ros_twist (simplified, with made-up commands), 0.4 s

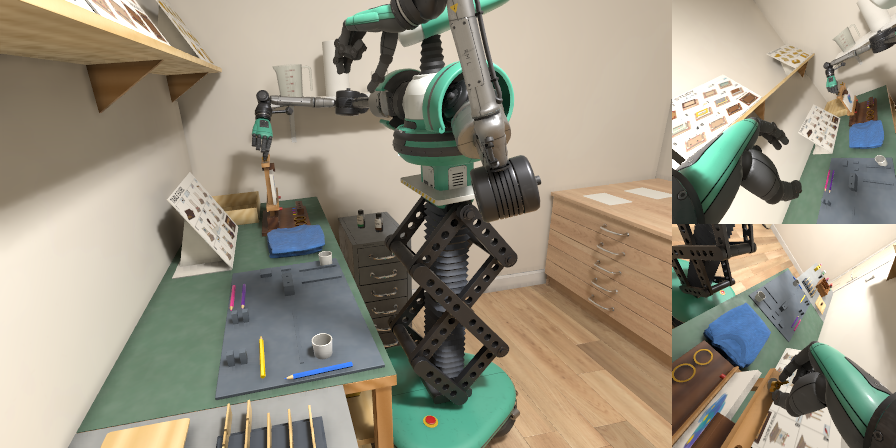R 489 -492 1071, 23 -10 -97, -4 99 -11, 6, tips 15 32 125, 15 61 126, 7 44 74, -10 40 66, -21 39 60. L 301 303 1325, 30 -40 -87, -51 71 -50, 57, tips 15 -11 124, 23 -83 126, 6 -82 126, -10 -40 66, -21 -39 59. Base. Camera 488 1038 1315, -16 -93 -34, -98 19 -8

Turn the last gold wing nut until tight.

right_twist: {linear: {x: 0.003, y: 0.000, z: 0.000}, angular: {x: 0.10, y: 0.15, z: -1.94}}
right_gripper: {position: 0.005}
right_thumb: {thumb_x: 0.000, thumb_y: 0.000, thumb_z: 0.000}
right_index: {index_x: 0.000, index_y: 0.000, index_z: 0.000}
right_middle: {middle_x: 0.000, middle_y: 0.000, middle_z: 0.000}
right_ring: {ring_x: 0.000, ring_y: 0.000, ring_z: 0.000}
right_little: {little_x: 0.000, little_y: 0.000, little_z: 0.000}
left_twist: {linear: {x: 0.000, y: 0.000, z: 0.000}, angular: {x: 0.00, y: 0.00, z: 0.00}}
left_gripper: {position: 0.057}
left_thumb: {thumb_x: 0.000, thumb_y: 0.000, thumb_z: 0.000}
left_index: {index_x: 0.000, index_y: 0.000, index_z: 0.000}
left_middle: {middle_x: 0.000, middle_y: 0.000, middle_z: 0.000}
left_ring: {ring_x: 0.000, ring_y: 0.000, ring_z: 0.000}
left_little: {little_x: 0.000, little_y: 0.000, little_z: 0.000}
cmd_vel: {linear: {x: 0.000, y: 0.000}, angular: {z: 0.000}}
